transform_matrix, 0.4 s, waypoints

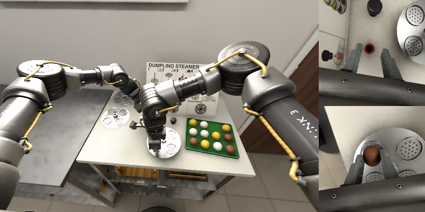R 412 54 50, 1 0 -100, 99 14 1, 32. L 594 83 63, -7 -57 -82, -99 12 0, 38. Base. Camera 131 8 583, 71 7 -70, 9 -100 0
right matrix: -0.136 0.991 0.013 0.412 0.991 0.136 0.001 0.054 -0.001 0.013 -1.000 0.050; gripper: 0.032
left matrix: -0.095 -0.993 -0.072 0.594 -0.814 0.119 -0.568 0.083 0.573 0.005 -0.820 0.063; gripper: 0.038
base: 0.000 0.000 0.000

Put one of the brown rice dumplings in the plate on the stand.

right matrix: -0.136 0.991 0.011 0.413 0.991 0.136 0.001 0.054 -0.001 0.011 -1.000 0.049; gripper: 0.050
left matrix: -0.095 -0.993 -0.073 0.594 -0.814 0.119 -0.568 0.083 0.573 0.005 -0.820 0.063
